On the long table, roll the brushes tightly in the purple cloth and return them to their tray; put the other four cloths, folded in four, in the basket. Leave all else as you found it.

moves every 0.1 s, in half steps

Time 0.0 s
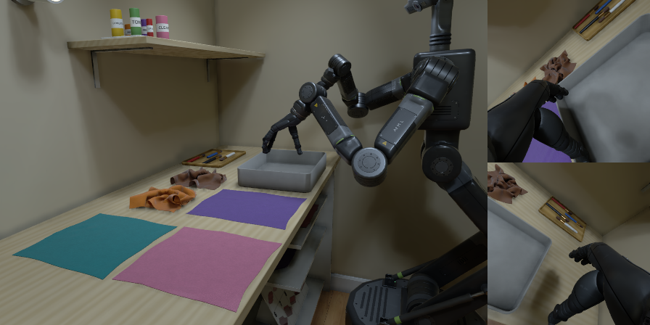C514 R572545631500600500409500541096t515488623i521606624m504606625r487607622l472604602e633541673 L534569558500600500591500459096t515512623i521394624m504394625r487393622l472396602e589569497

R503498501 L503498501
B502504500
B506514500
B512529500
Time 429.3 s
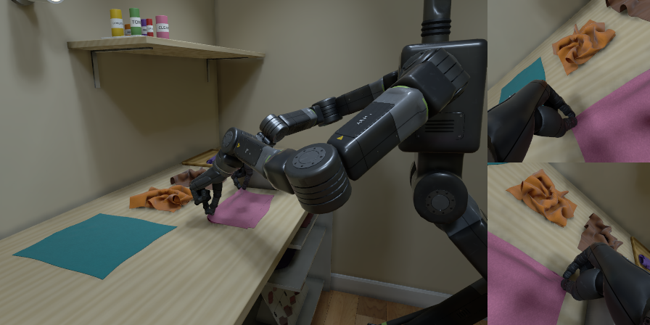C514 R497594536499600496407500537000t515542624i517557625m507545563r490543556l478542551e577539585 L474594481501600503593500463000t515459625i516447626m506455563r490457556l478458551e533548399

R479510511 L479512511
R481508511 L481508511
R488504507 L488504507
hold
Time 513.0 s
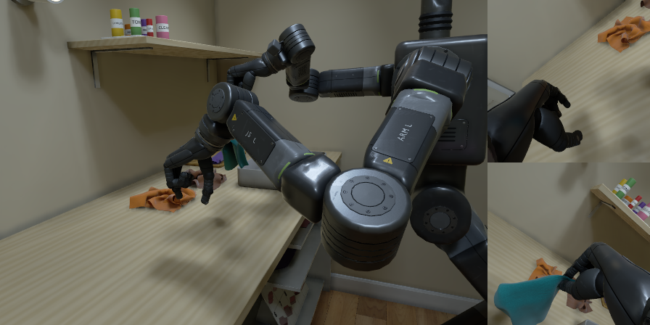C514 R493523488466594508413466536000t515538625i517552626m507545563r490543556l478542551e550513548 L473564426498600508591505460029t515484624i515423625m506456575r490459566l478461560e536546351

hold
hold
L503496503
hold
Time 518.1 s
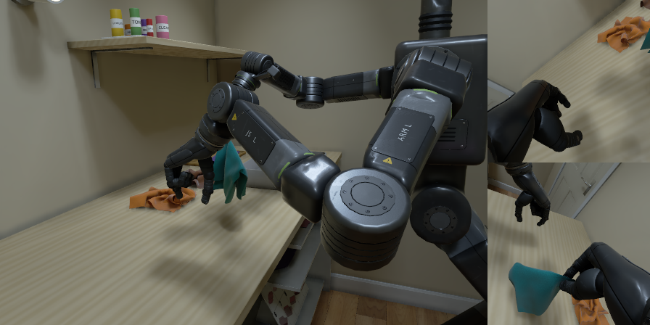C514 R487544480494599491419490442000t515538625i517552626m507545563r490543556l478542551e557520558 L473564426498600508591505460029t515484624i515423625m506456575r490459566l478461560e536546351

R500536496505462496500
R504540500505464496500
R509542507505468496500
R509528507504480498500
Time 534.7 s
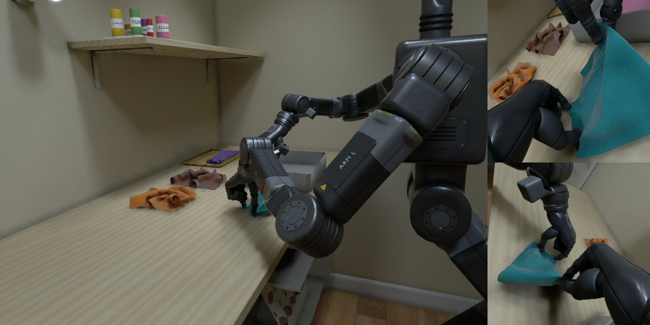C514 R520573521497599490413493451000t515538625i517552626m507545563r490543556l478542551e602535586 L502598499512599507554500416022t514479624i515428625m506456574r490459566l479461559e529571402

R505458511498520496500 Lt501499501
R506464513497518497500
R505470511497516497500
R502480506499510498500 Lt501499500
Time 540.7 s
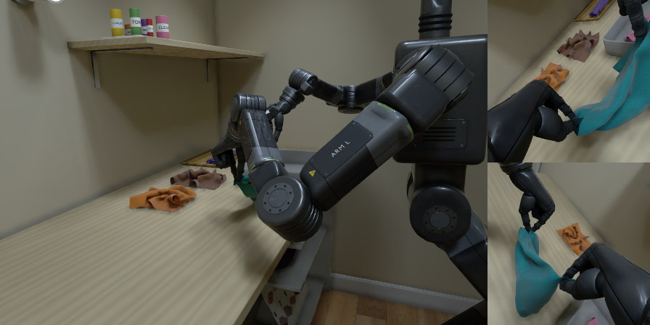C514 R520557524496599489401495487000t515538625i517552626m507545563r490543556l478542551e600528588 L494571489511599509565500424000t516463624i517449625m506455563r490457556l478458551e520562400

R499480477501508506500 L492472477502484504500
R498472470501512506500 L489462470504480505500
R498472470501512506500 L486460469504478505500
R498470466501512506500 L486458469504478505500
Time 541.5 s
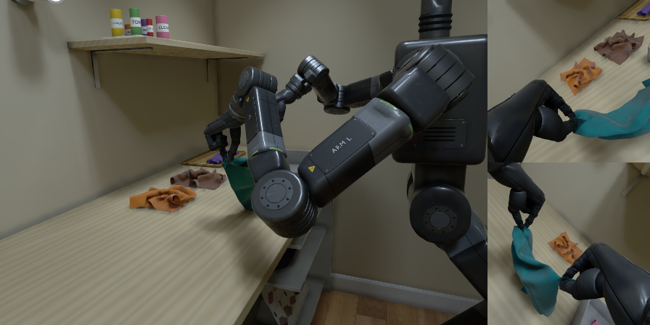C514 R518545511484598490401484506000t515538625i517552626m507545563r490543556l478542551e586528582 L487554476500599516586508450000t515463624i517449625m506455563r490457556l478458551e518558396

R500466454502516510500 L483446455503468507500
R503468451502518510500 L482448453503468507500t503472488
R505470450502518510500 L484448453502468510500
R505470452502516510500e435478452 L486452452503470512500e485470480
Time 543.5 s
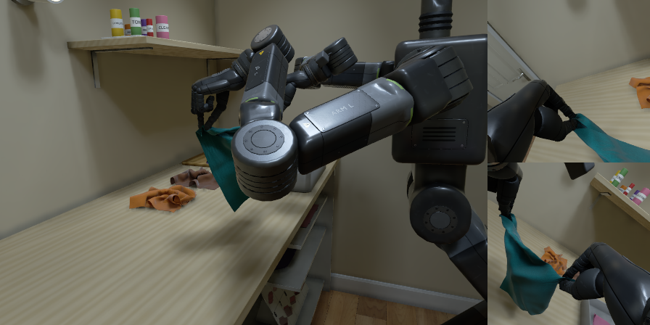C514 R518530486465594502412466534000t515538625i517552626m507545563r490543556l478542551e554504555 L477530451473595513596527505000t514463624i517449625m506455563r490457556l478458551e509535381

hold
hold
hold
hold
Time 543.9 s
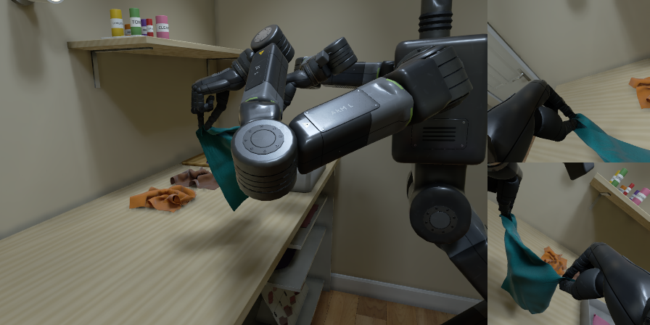C514 R518530486465594502412466534000t515538625i517552626m507545563r490543556l478542551e554504555 L477530451473595513596527505000t514463624i517449625m506455563r490457556l478458551e509535381

hold
hold
hold
hold
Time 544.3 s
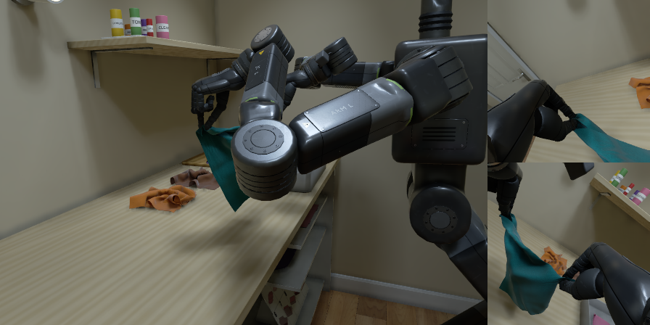C514 R518530486465594502412466534000t515538625i517552626m507545563r490543556l478542551e554504555 L477530451473595513596527505000t514463624i517449625m506455563r490457556l478458551e509535381

hold
hold
hold
hold
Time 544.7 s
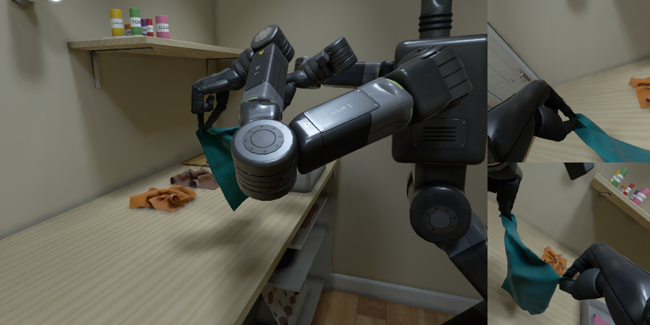C514 R518530486465594502412466534000t515538625i517552626m507545563r490543556l478542551e554504555 L477530451473595513596527505000t514463624i517449625m506455563r490457556l478458551e509535381

hold
R504508489500502500500e495488489 L502506490501500502500e507492475
R504516479499502498500e489476479 L499514478e514486452
R503520472499502498500e488468472 L497518468499500503500e520490446
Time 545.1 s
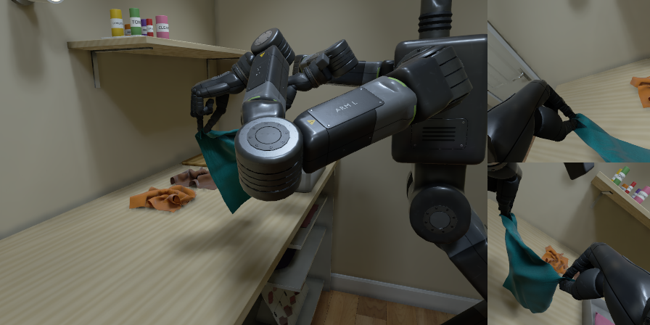C514 R518532484465594502412467535000t515538625i517552626m507545563r490543556l478542551e553502553 L477531449472595513596528505000t514463624i517449625m506455563r490457556l478458551e510534377

R503520471499502498500e488466472 L496518467499498503500
R503520472499502498500e488472466 L497518468
R504524474498502496500e488472468 L496520471501500502500
R500526480498502494500e492476477 L495522474
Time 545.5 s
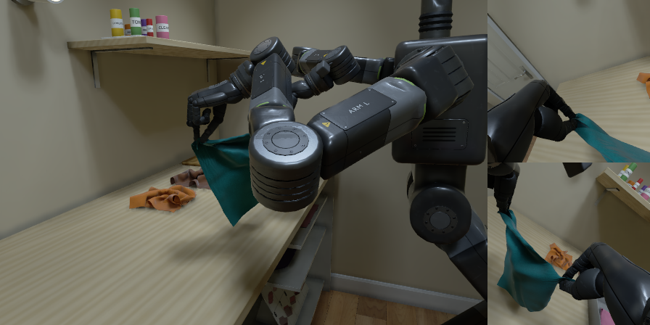C514 R518538478467594502412469536000t515538625i517552626m507545563r490543556l478542551e550495547 L475536442470595513596529506000t514463624i517449625m506455563r490457556l478458551e515534368

R494532487498502494500e494492485 L492528477
R487532501497500493500 L487530490499500498500
R482534514496500491500 L483534505499500494500
R479532527497500493500 L478534520500500491500
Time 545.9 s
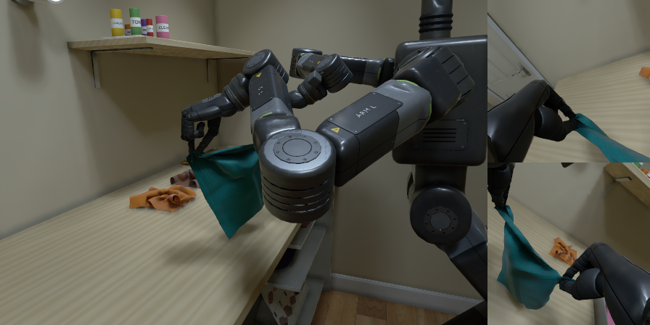C514 R515545478473596500411474538000t515538625i517552626m507545563r490543556l478542551e550496547 L472543440473595513596526505000t514463624i517449625m506455563r490457556l478458551e518536363

R478534529497500493500 L477536527500502491500
R478534529497498493500 L477536527500502491500
R477534527497498493500 L476534526499502494500
R476534530497500493500 L475534528499500494500
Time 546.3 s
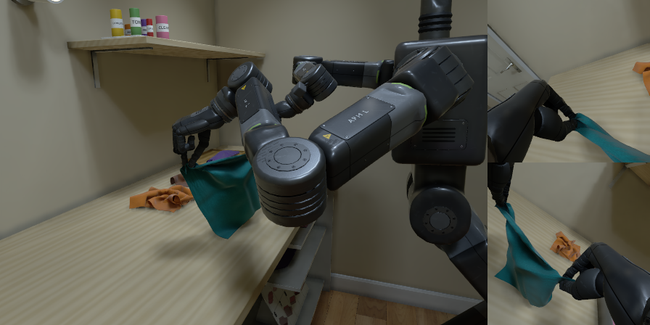C514 R510552484478597498409480537000t515538625i517552626m507545563r490543556l478542551e553501553 L467551446479597513598521504000t514463624i517449625m506455563r490457556l478458551e517539368

R476536530497500493500e515518530 L474536531500500491500
R477540532497498493500e516518528 L474538531500502491500
R476540530496498495500i506468483e516518526 L476540530499502494500
R476540530496500495500 L476540530499500494500
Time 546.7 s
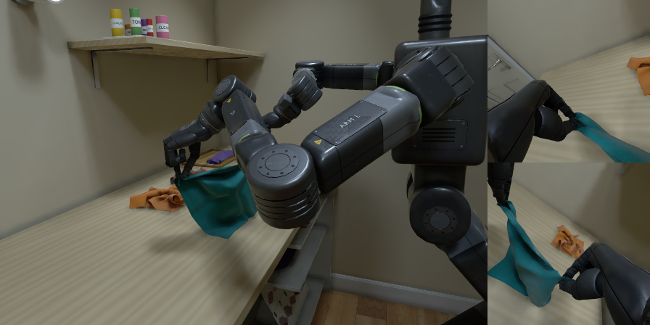C514 R505561490483598496408485537000t515538625i517552626m507545563r490543556l478542551e556505558 L462560452485598513599515503000t514463624i517449625m506455563r490457556l478458551e515543374

R478540529498500494500 L476540530501500493500
R477540532498500494500 L476540530501502493500
R476540530498500494500 L476542530500502496500
R476540530498500494500 L476540530500500496500
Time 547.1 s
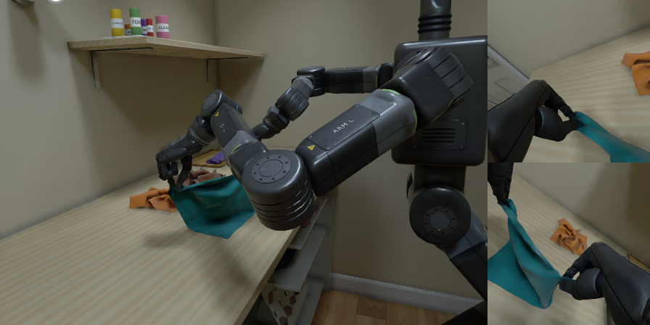C514 R500569496487599494408490537000t515538625i517552626m507545563r490543556l478542551e558510562 L456569458490599514599510503000t514463624i517449625m506455563r490457556l478458551e514546380

R478538529498498494500 L478538529499500494500
R478538529498498494500 L477538527499500494500
R480536528498500494500e507510506 L477536527500502496500
R479536527498500496500 L479536527500502496500
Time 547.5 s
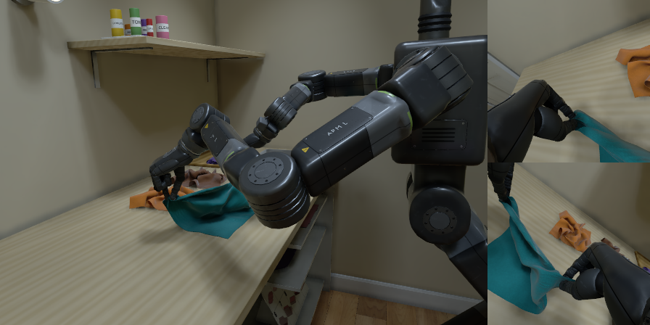C514 R495578501492599492407495537000t515538625i517552626m507545563r490543556l478542551e560514564 L451577463495599514600505502000t514463624i517449625m506455563r490457556l478458551e513549387

R478532525498500496500 L479534527501500497500
R481534526498500496500 L480534524501500497500
R481532526498500496500 L480532524500500496500
R482528523498500496500 L482528523
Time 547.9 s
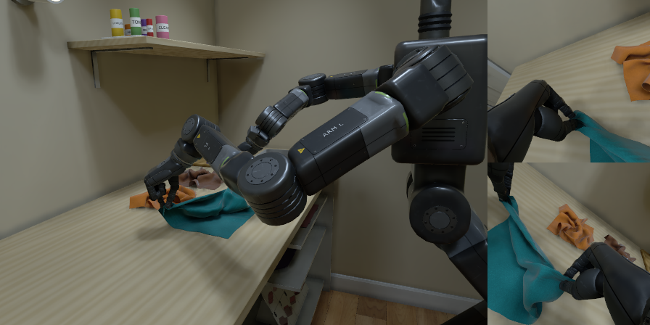C514 R491584506494599492407498536000t515538625i517552626m507545563r490543556l478542551e561517565 L447584468497599514600502502000t514463624i517449625m506455563r490457556l478458551e513550393

R484528522 L484528522501500497500
R485526522497500499500 L484528522501500497500
R485526520 L483526521
R485524520 L485524520
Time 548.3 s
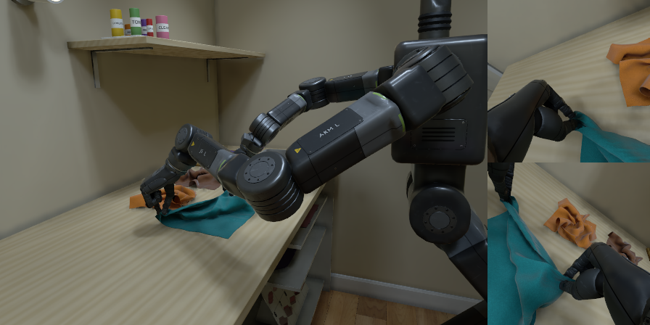C514 R487591510496599490407500536000t515538625i517552626m507545563r490543556l478542551e562520565 L443591473500599514600500502000t514463624i517449625m506455563r490457556l478458551e512551400

R485524520 L486522519
R486522519500500500500e498506496 L486522519
R488522518 L486520519
R492512512 L492512512
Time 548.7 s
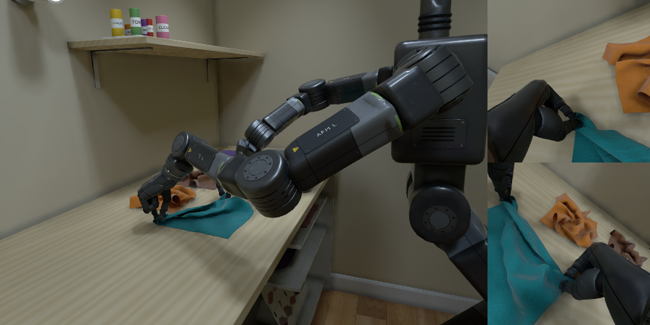C514 R484596514496599490407500536000t515538625i517552626m507545563r490543556l478542551e562522564 L440595477500599514600500502000t514463624i517449625m506455563r490457556l478458551e512552405

hold
L502498499
hold
hold
hold
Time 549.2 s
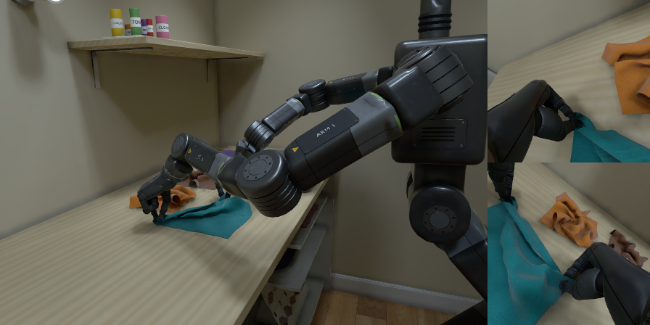C514 R483596514496599490407500536000t515538625i517552626m507545563r490543556l478542551e562523564 L440596477499599514600500502000t514463624i517449625m506455563r490457556l478458551e512552406

Lt504472488
L502494499t503482493i503517492m500500502r500501502l500501501
L499492498t501503499i499491501m500501506r500501503l501501503
L498488496t501517500i499482500m500503509r500502508l501502507
L498484494t500520500i497476499m500501508r500501505l501502506
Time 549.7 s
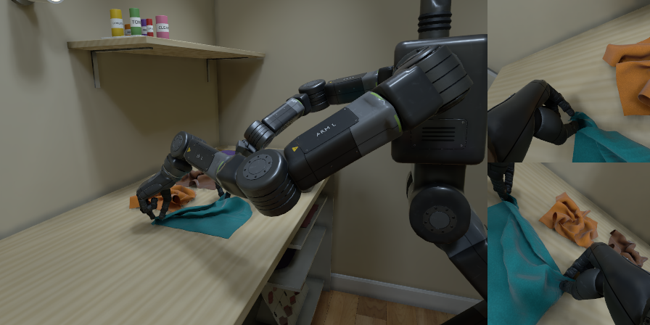C514 R483596514496599490407500536000t515538625i517552626m507545563r490543556l478542551e562523564 L439594476499599514600500502009t515472624i516438626m506457570r490459562l479460556e512551406

L497476493500502500500t500516501i498481499m500500506
L500466489500506500500t500506500i499491500m500499502r500500502l500500502
L506456489502512499500m500499501l500500502
L518456486504518498500r500500502
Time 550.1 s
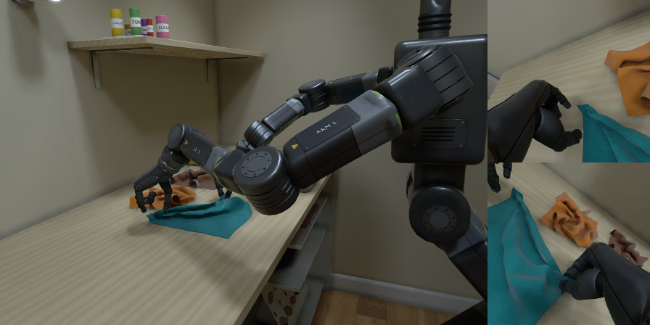C514 R483596514496599490407500536000t515538625i517552626m507545563r490543556l478542551e562523564 L439588474500599515600500496027t515482624i515424625m506456574r490459565l479461559e511550403

L532462484504524498500r500500502
L549476483504530498500
L560488483504532498500e512500438
L563496484504530498500
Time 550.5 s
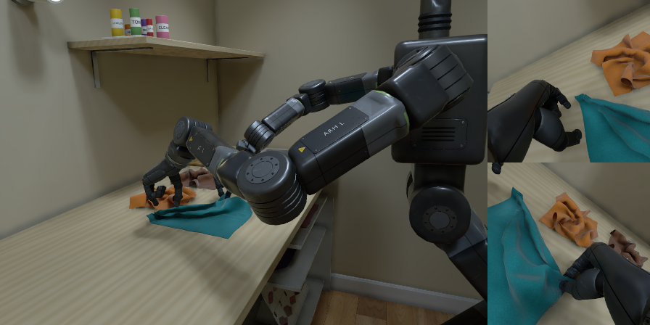C514 R483596514496599490407500536000t515538625i517552626m507545563r490543556l478542551e562522564 L449584471504598517597500476027t515482624i515424625m506456574r490459566l479461560e512549392

L561498485502528499500
L554498488502526499500
L545498489501522497500
L528496494501514497500
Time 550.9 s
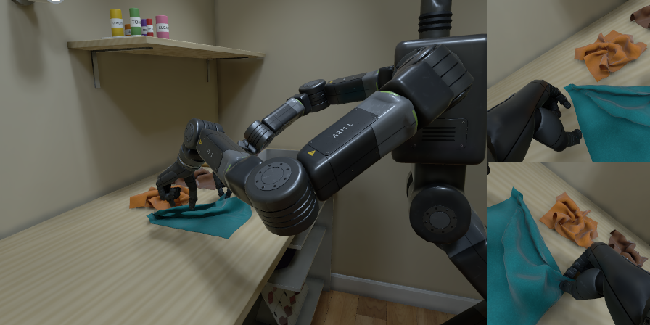C514 R483596514496599490407500536000t515538625i517552626m507545563r490543556l478542551e562522564 L460584468508598517592499460027t515482624i515424625m506456574r490459566l479461560e516550382

hold
hold
hold
R503498501
L503502501
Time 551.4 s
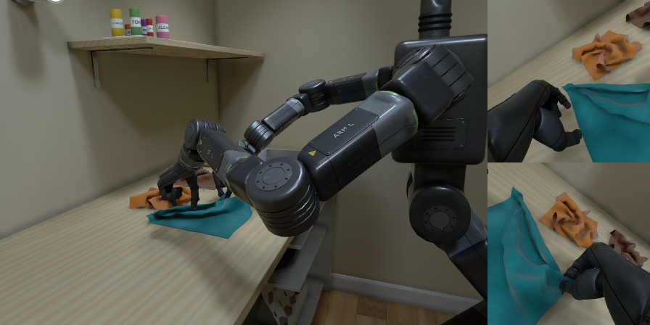C514 R483596514496599490407500536000t515538625i517552626m507545563r490543556l478542551e562523564 L460584468509598517591499459027t515482624i515424625m506456574r490459566l479461560e516550381

L504522505
L507544510
L506554508
L504550505
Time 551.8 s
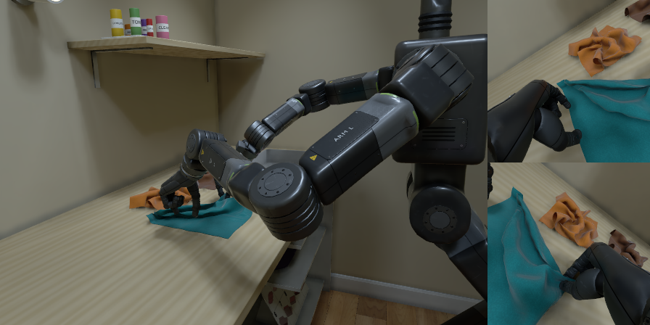C514 R484596514496599490407500536000t515538625i517552626m507545563r490543556l478542551e562523564 L461591470509598517591499459027t515482624i515424625m506456574r490459566l479461560e517553383

L503540501
L502530499
L502520499
L502514499
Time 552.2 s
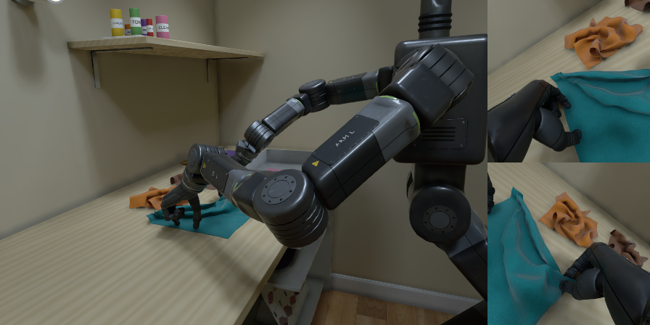C514 R484596514496599490407500536000t515538625i517552626m507545563r490543556l478542551e562523564 L461598470509598517591499459027t515482624i515424625m506456574r490459566l479461560e519555383

hold
hold
hold
Lt500498500i500502500
Lt500496500i500505500
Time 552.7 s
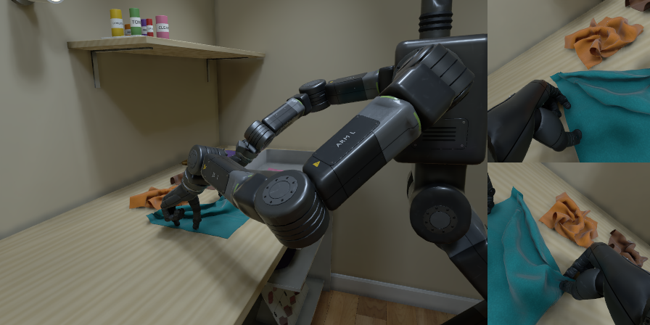C514 R484596514496599490407500536000t515538625i517552626m507545563r490543556l478542551e562523564 L460598470508598517591500459026t515482624i515425625m506456574r490459566l479461560e519555383

hold
L504506500t500496500i500505500
Lt500496500i500505500
Li500505500
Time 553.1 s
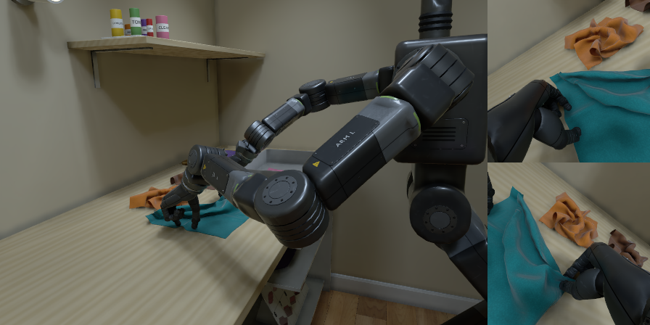C514 R484596514496599490407500536000t515538625i517552626m507545563r490543556l478542551e562523564 L460598470508598517591500459021t515478624i515429625m506456574r490459566l479461560e519555383

Lt500496500i500505500
Lt500496500i500506500
Li500506500
Lt499496500i500506500
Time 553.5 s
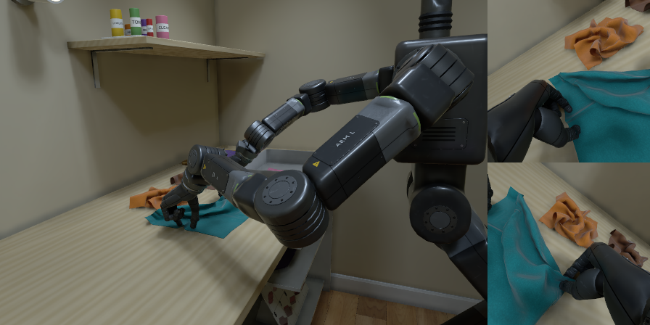C514 R484596514496599490407500536000t515538625i517552626m507545563r490543556l478542551e562523564 L460598470508598517591500459014t516474624i515434626m506456574r490459566l479461560e519555383

Lt499496500i500506500
Lt500496500i501507500
Lt500496500i501507500
Lt500496500i501507499
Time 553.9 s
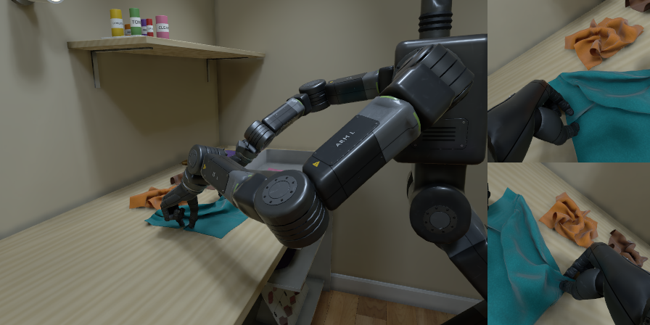C514 R484596514496599490407500536000t515538625i517552626m507545563r490543556l478542551e562523564 L460598470508598518591500459006t515469624i516441626m506456574r490459566l479461560e519555383

Lt500496500i501507499
Lt500495500i501506500
Lt500495500i501505500
Lt500494500i501507499
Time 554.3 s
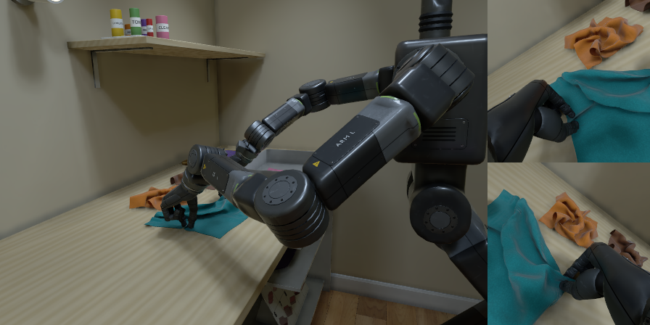C514 R484596514496599490407500536000t515538625i517552626m507545563r490543556l478542551e562523564 L460598470508598517591500459000t516466625i517447626m506456574r490459566l479461560e519555383

Lt500493500i501507498
Lt500493498i501507498
Lt501482493i503517493m500500497r500500497l500500498
Lt502472487i505527486l501500497
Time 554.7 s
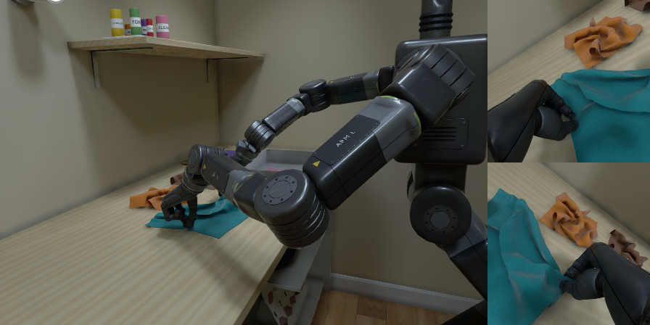C514 R484596514496599490407500536000t515538625i517552626m507545563r490543556l478542551e562523564 L461598470509598517591499459000t515465625i517450625m506456573r490459565l479461559e519555383

Lt503469486i506529484m500500497r500500497
Lm500500497r500500497l501499497
Lm500500497r500500497
Lm500500497r500500497l500500498
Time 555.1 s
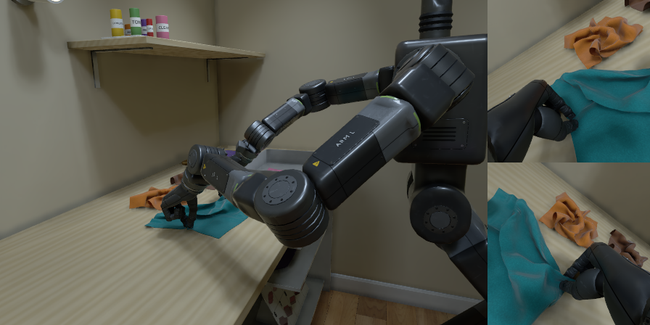C514 R484596514496599490407500536000t515538625i517552626m507545563r490543556l478542551e562523564 L460598470509598517591499459000t515464625i517451625m506456569r490460561l479460555e519555384

Lm500500497r500500497l500500498
Lm500500497l500500498
Lm500500497r500499497l500499498
Lm500500497l500499498
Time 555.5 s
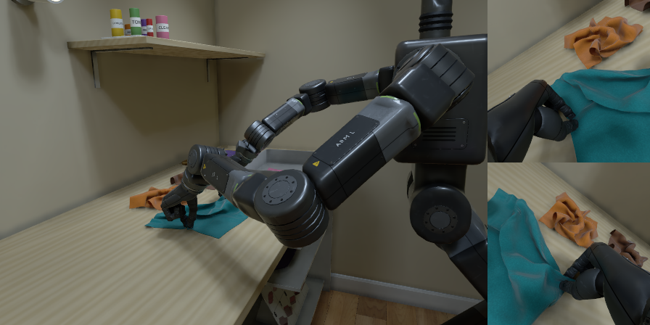C514 R484596514496599490407500536000t515538625i517552626m507545563r490543556l478542551e562523564 L460598470509598517591499459000t515464625i517451625m506456565r491459558l479459553e519555384

R503492501 L504498498m500499498
R504478505 L506486498m500499498r499499499l500499499
R506466508 L506470498l500499499
R509462511 L506458499r499499499
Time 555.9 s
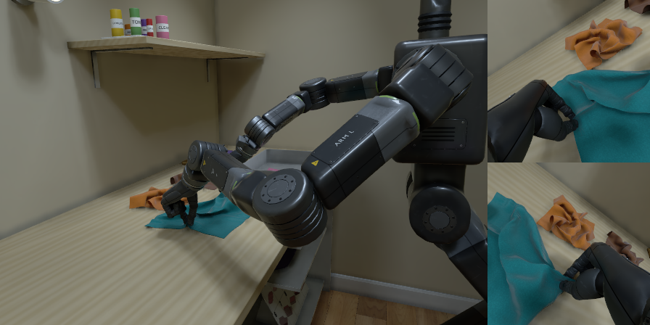C514 R484593515496599490407500536000t515538625i517552626m507545563r490543556l478542551e563521565 L461596470509598517591499459000t515464625i517451625m506455563r490458556l478458551e519555383

R511462510 L509456500r500499499
R512460512503500501500 L512456502499500503500
R514460513e512472517 L513454501
R517458514503500501500e512470517 L518454501497498503500
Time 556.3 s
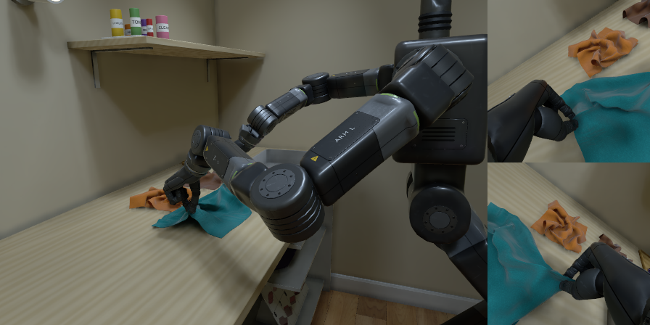C514 R486584518495600491407499536000t515538625i517552626m507545563r490543556l478542551e565516569 L463586469507598516591500459000t515464625i517451625m506455563r490457556l478458551e518552382

R520456515503502501500e514472518 L520450502498496505500e489482496
R522454516503502503500e516474517 L523448503496496506500
R524452516503502503500 L525448502496498506500
R527452517503502503500 L528448505496498506500
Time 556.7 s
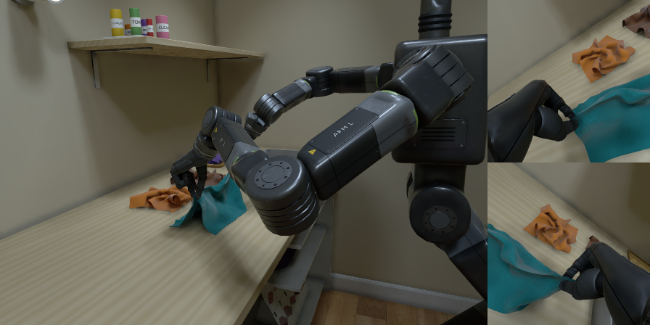C514 R491575521494600494407496538000t515538625i517552626m507545563r490543556l478542551e568511572 L467576470503599514592503461000t515464625i517451625m506455563r490457556l478458551e516549381

R527450517 L530448504496498506500
R531452515503500501500 L533446505496498506500
R532456514503500501500 L535450505495498504500
R535458511503500503500 L537454506495498504500
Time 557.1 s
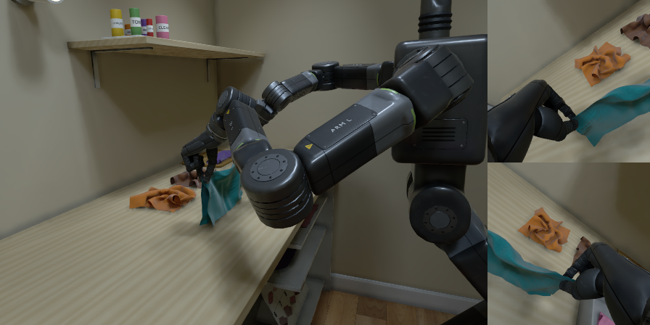C514 R496566524492600496408494538000t515538625i517552626m507545563r490543556l478542551e574506577 L473566471499599511593506463000t515464625i517451625m506455563r490457556l478458551e514547383

R537460510 L539458505
R536464508503500501500e523474514 L539462505497500503500
R534466507 L537464504
R534468507 L535466505499500503500
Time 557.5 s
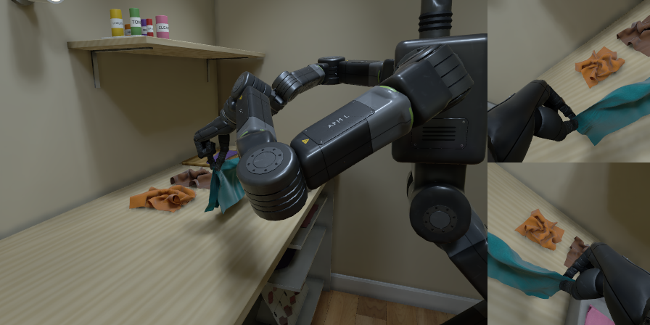C514 R502559526491600497408493538000t515538625i517552626m507545563r490543556l478542551e579501580 L480560472496599510593507463000t515464625i517451625m506455563r490457556l478458551e512545385

R532470508503500501500 L532468504499500503500
R529472507 L530468504497500503500
R528472505 L530470504
R528474505 L528474503498500501500
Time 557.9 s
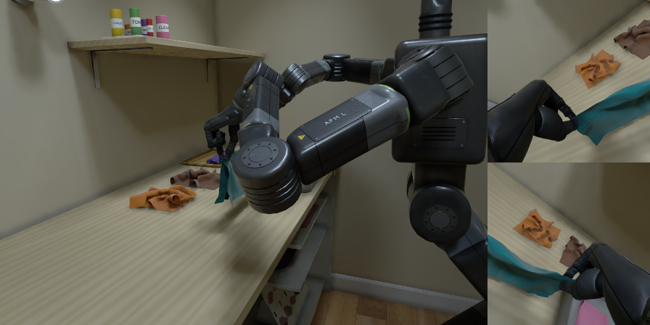C514 R509553528490600498408492538000t515538625i517552626m507545563r490543556l478542551e583499583 L487553472494599509593508463000t515464625i517451625m506455563r490457556l478458551e510543388

R521480504 L520478502
R512488502501500502500 L512488502
hold
hold
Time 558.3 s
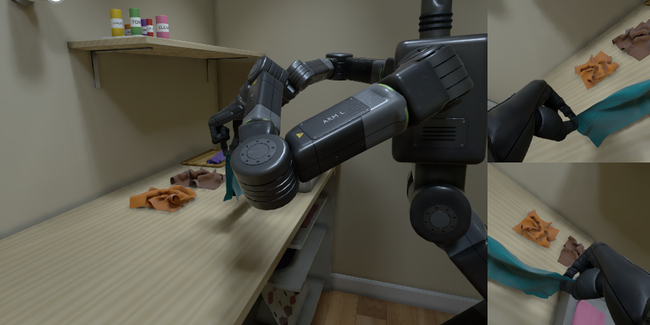C514 R511551528489599499408491538000t515538625i517552626m507545563r490543556l478542551e586498584 L488551473494599508593508463000t515464625i517451625m506455563r490457556l478458551e509542390

L501498497
hold
hold
hold
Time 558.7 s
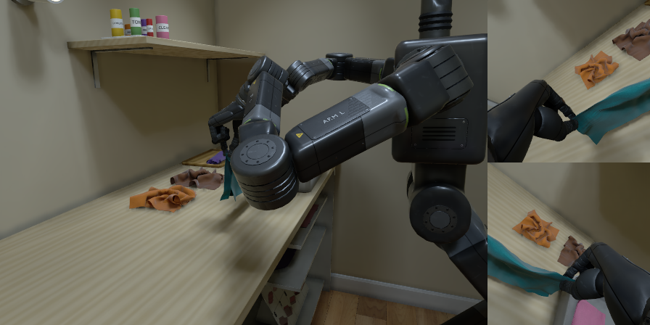C514 R511551528490599499408491538000t515538625i517552626m507545563r490543556l478542551e586498584 L489551473494599508593508463000t515464625i517451625m506455563r490457556l478458551e509542390

L501498497
hold
hold
hold
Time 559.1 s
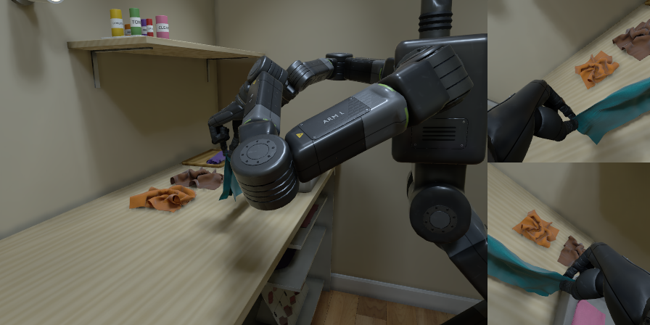C514 R511551528490599499408491538000t515538625i517552626m507545563r490543556l478542551e586498584 L488551473494599508593508463000t515464625i517451625m506455563r490457556l478458551e509542389

hold
hold
hold
hold
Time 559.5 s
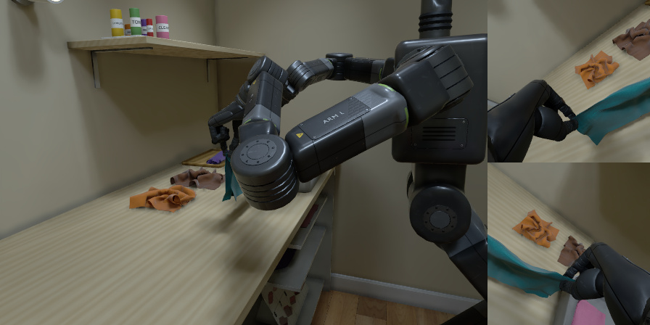C514 R511551528490599499408491538000t515538625i517552626m507545563r490543556l478542551e586498584 L488551473494599508593508463000t515464625i517451625m506455563r490457556l478458551e509542389

hold
hold
hold
hold
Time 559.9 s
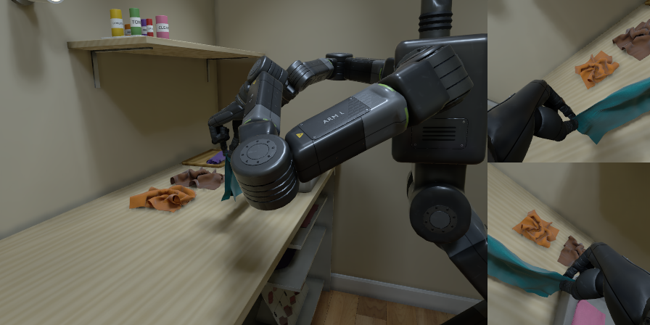C514 R511551528490599499408491538000t515538625i517552626m507545563r490543556l478542551e586498584 L488551473494599508593508463000t515464625i517451625m506455563r490457556l478458551e509542389

hold
hold
hold
hold
